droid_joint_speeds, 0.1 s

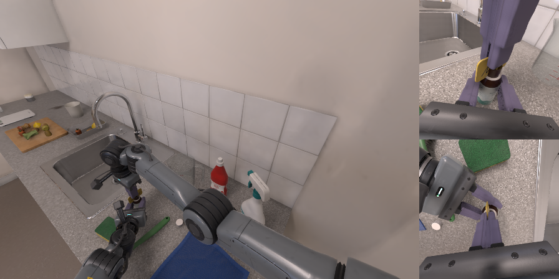R joints 71 -3 3 26 -30 -99 114, 721 -177 117, 0 0 -100, 99 15 0, 1. L joints 79 -7 -125 48 7 -17 -69, 723 -181 55, 74 -58 -34, -62 -78 0, 34. Torso joints 455. Base. Camera 219 -64 693, 54 -59 -60, -74 -67 0

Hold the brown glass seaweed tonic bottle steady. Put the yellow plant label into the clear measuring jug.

[0.00, 0.00, 0.00, 0.00, 0.00, 0.00, 0.00, 1.00, 0.00, 0.00, 0.00, 0.00, 0.00, 0.00, 0.00, 1.00, 0.000, 0.000, 0.000, 0.00]
